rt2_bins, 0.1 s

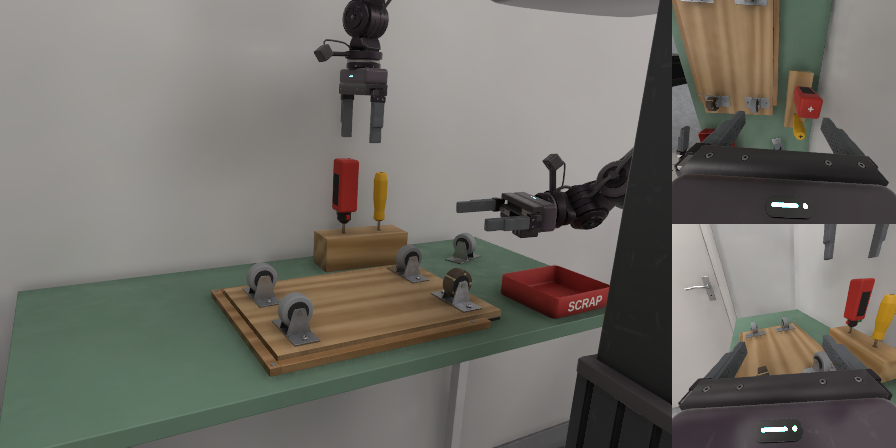R 354 -78 158, 17 98 -7, 99 -17 2, 110. L 545 73 282, -1 0 -100, 100 8 -1, 110. Base. Camera -422 479 371, 91 -34 -25, -34 -94 4

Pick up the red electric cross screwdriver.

0 128 128 128 128 128 128 0 138 130 117 129 127 128 93 128 128 128
